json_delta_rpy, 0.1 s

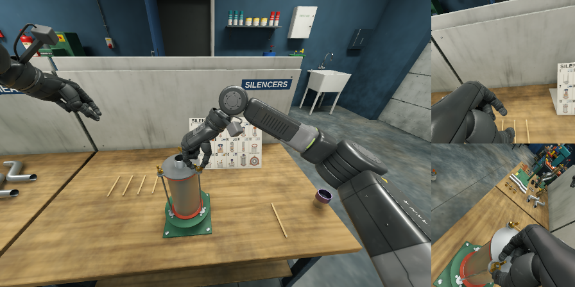R 456 19 312, 0 0 -100, -3 100 0, 7, tips 15 31 124, 16 62 125, 6 44 75, -10 41 65, -21 39 60. L 555 312 447, 14 -40 -90, -94 -34 0, 11, tips 15 -28 124, 15 -65 125, 6 -44 74, -10 -41 66, -21 -40 59. Base. Head -5 31. Camera 109 -5 628, 82 -8 -56, -9 -100 1

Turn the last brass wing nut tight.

{"right": {"rotation": {"roll": 0.1, "pitch": 0.1, "yaw": -8.6}, "grip": 0.08}, "left": {"position": {"x": -0.4, "y": -0.4, "z": 0.3}}}
